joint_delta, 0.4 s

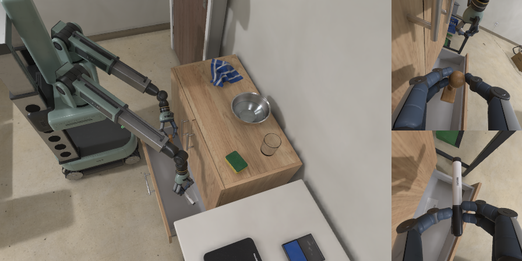R joints 50 73 242 -19 -59 111, 448 -741 388, -5 -37 -93, -88 -42 21, 14, tips 0 -16 129, 12 15 131, -12 15 130. L joints -40 67 199 70 -48 15, 470 -409 448, -6 -86 -50, -95 -11 29, 23, tips 0 22 145, 12 -15 146, -12 -21 146. Torso joints 413. Camera 256 -1270 1849, 22 51 -83, 94 -33 5

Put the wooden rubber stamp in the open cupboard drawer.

R500500500500500500486t500504498i500497498m500494497 L500501500499500501485t500493498i500504498m500506498 T452
